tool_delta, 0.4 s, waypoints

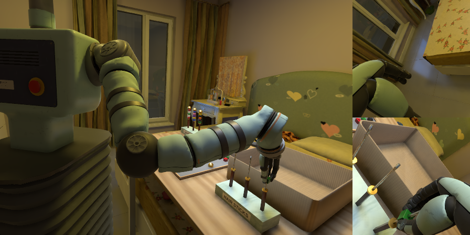R 274 283 485, 0 100 0, 75 0 66, 12, tips 12 27 104, 17 51 105, 4 52 105. L -724 105 1097, 0 100 0, -17 0 -99, 81, tips 13 10 103, 18 -89 104, 3 -90 105. Base. Camera 1209, 1 23 97, 100 -5 0

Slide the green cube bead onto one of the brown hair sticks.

R498501524500500500488t500501500i500500500m500500500 L500500500 B500500501
